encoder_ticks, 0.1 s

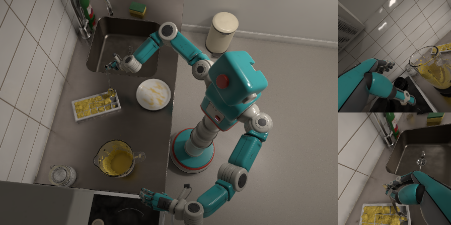R joints 51 96 -70 98 -144 56 16, 308 -497 191, 86 -34 -39, -51 -66 -56, 0, tips 10 27 82, 16 33 82, 4 34 83, -6 28 37, -14 27 34. L joints 86 24 -41 43 100 -71 -35, 485 88 333, 10 -51 -86, -60 65 -46, 63, tips 10 8 81, 14 -69 82, 3 -70 83, -8 -70 80, -19 -69 68. Torso joints 496. Camera 484 107 1153, -26 -24 -94, -77 63 5
2625,3143,1250,3162,408,2680,2234,0,10,27,82,16,33,82,4,34,83,-6,28,37,-14,27,34,3024,2321,1577,2539,3189,1241,1646,63,10,8,81,14,-69,82,3,-70,83,-8,-70,80,-19,-69,68,496

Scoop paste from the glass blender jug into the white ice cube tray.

2630,3102,1273,3194,345,2806,2211,0,18,54,64,12,22,77,2,18,72,-6,28,37,-14,27,34,3024,2321,1577,2541,3189,1241,1647,63,10,8,81,14,-69,82,3,-70,83,-8,-70,80,-19,-69,68,496
